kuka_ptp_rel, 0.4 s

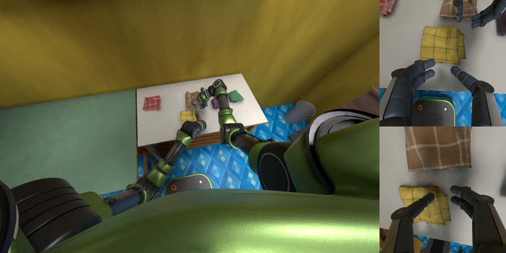R joints 9 29 59 53 -92 80, 652 -190 51, 9 23 -97, 0 -97 -23, 30, tips 0 -24 145, 12 23 147, -12 23 147. L joints -46 4 100 7 -57 117, 494 -123 91, 59 7 -80, -3 -99 -11, 30, tips 0 24 146, 12 -23 147, -12 -23 146. Torso joints 647. Base. Head -11 63. Camera 96 -13 853, 44 -9 -89, -19 -98 0

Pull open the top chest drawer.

R: PTP_REL {A1 -0.29, A2 -2.71, A3 8.90, A4 -3.87, A5 -1.08, A6 2.00}
R: GRIP(30.6)
L: PTP_REL {A1 7.07, A2 -6.23, A3 11.15, A4 10.82, A5 -4.78, A6 -8.46}
L: GRIP(30.6)
